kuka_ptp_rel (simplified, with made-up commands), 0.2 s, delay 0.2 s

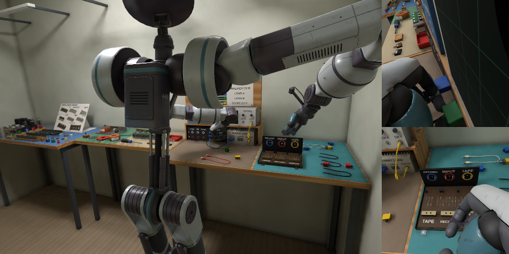R joints 36 108 -54 128 102 -26 41, 412 -412 1046, -16 57 -80, 94 -17 -31, 10, tips 24 37 133, 26 80 135, 9 54 93. L joints 74 12 -82 69 31 -106 152, 794 40 880, 33 0 -95, 2 -100 0, 3, tips 22 -43 133, 26 -76 135, 9 -56 79. Torso joints 553. Base. Camera -735 -451 1383, 88 41 -24, 41 -91 -6

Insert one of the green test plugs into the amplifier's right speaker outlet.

R: PTP_REL {A1 0.02, A2 0.07, A3 -0.04, A4 0.06, A5 0.02, A6 0.06, A7 -0.02}
R: GRIP(10.0)
L: PTP_REL {A1 -0.02, A2 0.07, A3 0.01, A4 0.17, A5 -0.01, A6 -0.07, A7 0.07}
L: GRIP(0.0)
